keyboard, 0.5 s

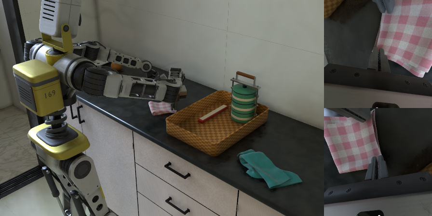R 36 936 1692, -5 97 23, 98 0 19, 4. L 9 935 1787, 53 84 -14, -85 51 -17, 3. Base. Camera 962, -1 48 87, 100 2 0

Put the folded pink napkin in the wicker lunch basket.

R> a18 r41 s3 z3 L> a17 r42 s4 k2 j10 z3
